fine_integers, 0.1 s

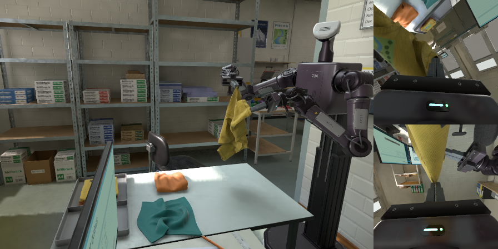R 557 -43 563, 17 96 -21, -98 18 0, 2. L 532 94 463, 92 -20 -35, 38 72 58, 0. Base. Camera 1134 1093 662, -26 -94 -24, -97 26 2
55742,-4258,56321,-12117,14514,9837,246,53160,9417,46338,8250,17573,3005,35,0,0,0

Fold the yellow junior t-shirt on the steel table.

55729,-4266,56340,-12129,14513,9833,174,52822,10580,48208,9430,17447,3993,65,-4,11,6
